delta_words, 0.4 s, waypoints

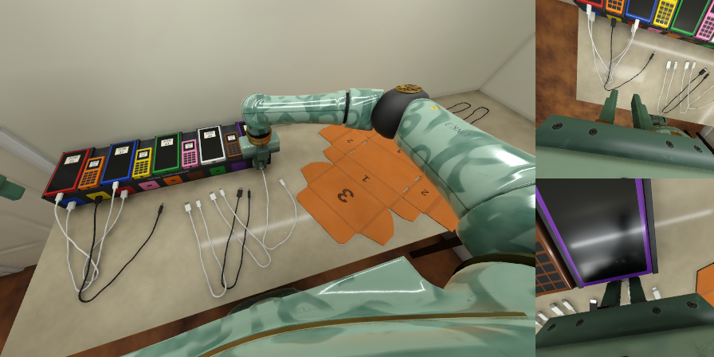R -23 473 377, 0 100 1, 96 -1 28, 15. L -402 232 130, 0 100 1, 96 0 28, 25. Base. Camera 1267, 0 83 56, 100 0 0

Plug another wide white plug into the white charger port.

R left 2 up 1 away 9 tipaway 1 close 7 L away 1 B500500500
